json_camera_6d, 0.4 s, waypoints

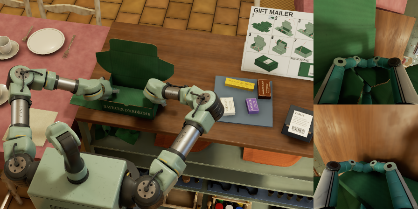R 19 -41 1974, 11 7 99, -65 76 2, 7, tips 0 -13 130, 3 -2 130, -15 8 131. L -218 -68 2012, 19 -4 98, -34 -94 3, 0, tips 0 8 132, 5 0 132, -11 -3 132. Base. Camera 1555, -3 -61 -79
{"right": {"position": [0.019, -0.041, 1.974], "rotation": [0.754, 0.645, -0.126, -0.648, 0.762, 0.021], "gripper": 0.007, "thumb": [0.000, -0.013, 0.130], "index": [0.003, -0.002, 0.130], "middle": [-0.015, 0.008, 0.131]}, "left": {"position": [-0.218, -0.068, 2.012], "rotation": [-0.921, 0.340, 0.188, -0.341, -0.940, 0.029], "gripper": 0.000, "thumb": [0.000, 0.008, 0.132], "index": [0.005, 0.000, 0.132], "middle": [-0.011, -0.003, 0.132]}, "base": [0.000, 0.000, 0.000]}

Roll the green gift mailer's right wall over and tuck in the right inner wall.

{"right": {"position": [0.022, -0.048, 1.970], "rotation": [0.762, 0.638, -0.109, -0.635, 0.770, 0.064], "gripper": 0.009, "thumb": [0.000, -0.018, 0.131], "index": [0.001, 0.003, 0.130], "middle": [-0.014, 0.009, 0.131]}, "left": {"position": [-0.218, -0.061, 2.023], "rotation": [-0.917, 0.340, 0.209, -0.345, -0.939, 0.017], "gripper": 0.008, "thumb": [0.000, -0.006, 0.121], "index": [-0.014, 0.008, 0.113], "middle": [0.011, 0.006, 0.113]}, "base": [0.000, 0.000, 0.000]}
